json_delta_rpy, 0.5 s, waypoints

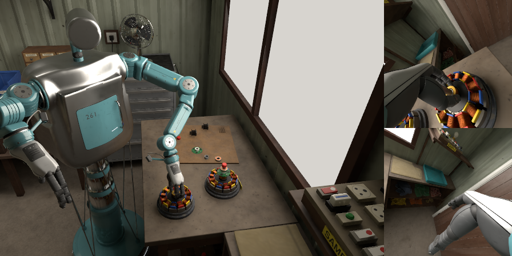R 451 -375 437, 0 0 -100, 100 0 0, 96, tips 15 -12 123, 21 106 124, 4 106 125. L 468 80 78, 0 0 -100, -94 35 0, 25, tips 23 -26 124, 23 -67 125, 5 -67 124. Base. Camera 1038 -567 960, -51 67 -54, 79 62 2

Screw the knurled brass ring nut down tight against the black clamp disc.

{"right": {"position": {"x": 0.1, "y": 0.0, "z": 0.0}}, "left": {"position": {"x": -0.1, "y": 0.1, "z": 0.0}, "rotation": {"roll": 0.1, "pitch": 0.1, "yaw": -1.9}, "grip": 0.11, "thumb": {"thumb_x": -11.3, "thumb_y": -20.8, "thumb_z": -6.3}, "index": {"index_x": -0.9, "index_y": 8.9, "index_z": -2.3}, "middle": {"middle_x": 0.9, "middle_y": 8.4, "middle_z": -2.9}}, "base": {"forward": -0.1, "left": 0.1, "turn_left": 0.0}}
